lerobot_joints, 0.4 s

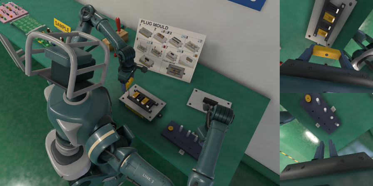R joints 130 76 -108 105 -75 109 -46, 380 -401 182, -1 0 -100, 97 -24 -1, 16. L joints 128 28 -101 122 -58 80 27, 301 61 153, 0 1 -100, -88 -47 0, 76. Torso joints 260. Base. Camera -48 -517 944, 37 49 -79, 82 -57 2
{"right_j1.pos": 130.0, "right_j2.pos": 75.6, "right_j3.pos": -107.7, "right_j4.pos": 104.6, "right_j5.pos": -75.0, "right_j6.pos": 108.5, "right_j7.pos": -46.1, "right_grip.pos": 14, "left_j1.pos": 127.6, "left_j2.pos": 27.6, "left_j3.pos": -100.9, "left_j4.pos": 122.3, "left_j5.pos": -57.7, "left_j6.pos": 80.1, "left_j7.pos": 26.6, "left_grip.pos": 69, "t1.pos": 259.5, "forward.pos": 0.0, "left.pos": 0.0, "turn_left.pos": 0.0}

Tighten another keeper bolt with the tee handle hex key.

{"right_j1.pos": 130.0, "right_j2.pos": 75.4, "right_j3.pos": -107.7, "right_j4.pos": 104.3, "right_j5.pos": -74.9, "right_j6.pos": 108.5, "right_j7.pos": -46.2, "right_grip.pos": 14, "left_j1.pos": 123.1, "left_j2.pos": 28.5, "left_j3.pos": -99.0, "left_j4.pos": 123.2, "left_j5.pos": -61.1, "left_j6.pos": 81.1, "left_j7.pos": 3.4, "left_grip.pos": 60, "t1.pos": 259.0, "forward.pos": 0.0, "left.pos": 0.1, "turn_left.pos": 0.0}
